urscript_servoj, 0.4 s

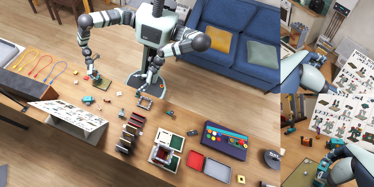R joints 112 27 -31 106 -67 9 -22, 446 -291 86, -1 61 -79, 100 -1 -2, 17, tips 13 23 104, 19 53 105, 5 53 105, -8 36 47. L joints 133 23 50 139 49 56 90, 493 47 308, 55 -78 -29, -76 -62 22, 81, tips 13 10 103, 18 -89 104, 3 -89 105, -11 -90 102. Torso joints 769. Base. Camera 959 208 1154, -43 -12 -89, -38 92 6
servoj([1.9621, 0.4775, -0.5399, 1.8440, -1.1705, 0.1603, -0.3905]) # right
rq_move(201) # right
set_thumb([0.013, 0.023, 0.104]) # right
set_index([0.019, 0.053, 0.105]) # right
set_middle([0.005, 0.053, 0.105]) # right
set_ring([-0.008, 0.036, 0.047]) # right
servoj([2.3211, 0.3969, 0.8691, 2.4175, 0.8503, 0.9838, 1.5789]) # left
rq_move(0) # left
set_thumb([0.013, 0.010, 0.103]) # left
set_index([0.018, -0.089, 0.104]) # left
set_middle([0.003, -0.089, 0.105]) # left
set_ring([-0.011, -0.090, 0.102]) # left
set_torso([0.769])
set_base([0.000, 0.000, 0.0000])

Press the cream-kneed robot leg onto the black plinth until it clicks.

servoj([1.9300, 0.4865, -0.5190, 1.8224, -1.1668, 0.1709, -0.3946]) # right
rq_move(249) # right
set_thumb([0.014, 0.040, 0.099]) # right
set_index([0.018, 0.046, 0.103]) # right
set_middle([0.005, 0.043, 0.101]) # right
set_ring([-0.008, 0.037, 0.047]) # right
